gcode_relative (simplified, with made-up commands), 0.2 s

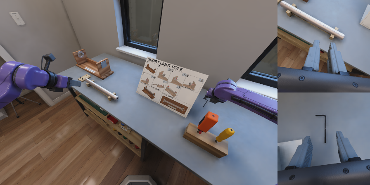R 576 -481 105, 47 -33 -82, -58 -82 0, 50. L 532 325 272, 68 -19 -71, -26 -96 0, 20. Base. Head 0 45. Camera 131 0 605, 71 0 -71, 0 -100 0

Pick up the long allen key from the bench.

T1 G91 G1 X10.9 Y-6.6 Z-27.4 A0.0 B-0.3 C0.0 S20.2
